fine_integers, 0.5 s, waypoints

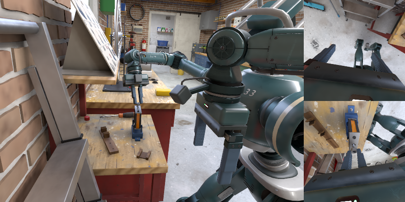R 426 -243 166, -12 45 -88, -96 -26 -1, 17. L 320 266 227, 0 0 -100, 0 -100 0, 110. Base. Camera 493 573 444, -15 -94 -32, -99 13 6
42630,-24266,16586,-22193,16900,5474,1679,32048,26605,22697,31412,-1,-2,11000,0,0,0

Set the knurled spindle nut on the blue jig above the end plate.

42559,-24187,15661,-22149,17066,5493,0,32016,26589,22692,31413,-5,0,11000,0,-9,-2
